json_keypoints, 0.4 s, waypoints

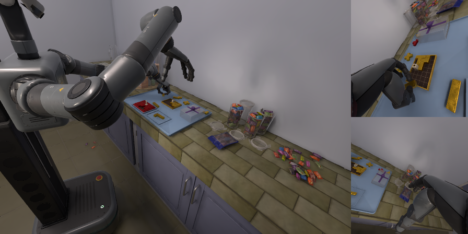R 566 -204 1119, 1 0 -100, 100 0 1, 96, tips 17 -11 123, 29 104 124, 6 105 125, -18 105 121. L 711 245 820, 0 1 -100, -92 39 1, 4, tips 17 -31 108, 25 -58 109, 6 -45 63, -14 -43 57. Base. Camera 257 -792 1345, 41 74 -54, 90 -44 8
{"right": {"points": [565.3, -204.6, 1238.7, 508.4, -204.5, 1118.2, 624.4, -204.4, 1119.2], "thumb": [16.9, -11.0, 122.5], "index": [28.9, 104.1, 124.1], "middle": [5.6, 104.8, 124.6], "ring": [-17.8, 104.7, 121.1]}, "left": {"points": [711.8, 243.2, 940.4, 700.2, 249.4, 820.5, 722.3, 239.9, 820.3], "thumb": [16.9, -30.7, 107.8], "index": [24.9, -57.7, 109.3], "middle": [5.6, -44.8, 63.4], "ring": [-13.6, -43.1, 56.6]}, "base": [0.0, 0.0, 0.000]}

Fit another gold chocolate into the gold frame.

{"right": {"points": [565.4, -204.9, 1238.7, 508.4, -204.7, 1118.2, 624.4, -204.6, 1119.2], "thumb": [17.0, -11.3, 123.3], "index": [28.9, 104.0, 124.2], "middle": [5.6, 104.3, 125.1], "ring": [-18.0, 104.8, 121.1]}, "left": {"points": [712.8, 224.7, 935.5, 707.0, 234.2, 815.6, 719.2, 218.4, 815.4], "thumb": [18.1, -36.4, 105.2], "index": [24.5, -51.9, 106.0], "middle": [5.6, -44.8, 63.3], "ring": [-13.4, -42.7, 57.0]}}
